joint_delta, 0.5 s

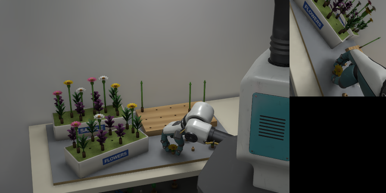R joints -10 11 114 -9 -64 20, 396 -327 31, 5 -14 -99, 96 -25 8, 25, tips 15 26 124, 24 66 126, 7 66 126, -10 40 66, -22 39 59. Torso joints 376. Base. Camera -162 1010 989, 40 -80 -46, -90 -44 -2

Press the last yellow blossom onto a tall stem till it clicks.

R514535544509428541498t500502500i500499500m500499500r500500501l500500501 B500500500
